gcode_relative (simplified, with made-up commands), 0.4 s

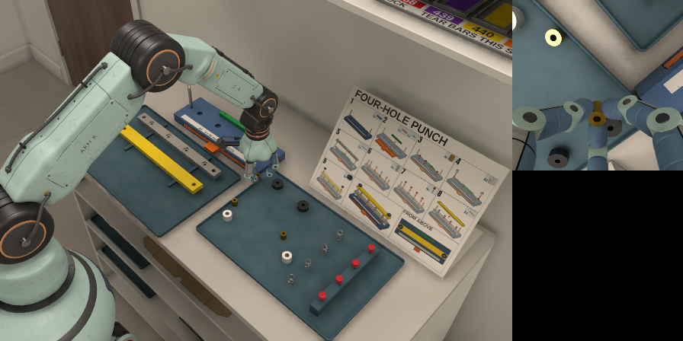R 569 -42 71, 0 0 -100, 97 26 0, 10, tips 0 -13 146, 11 6 146, -12 7 146. Base. Camera -128 -732 1125, 49 49 -73, 70 -71 0

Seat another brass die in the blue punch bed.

G91 G1 X0.0 Y0.0 Z0.0 A0.0 B0.0 C0.0 S0.0
M100 (middle) -0.4 -1.0 0.2
M100 (base) 0.7 56.3 0.1
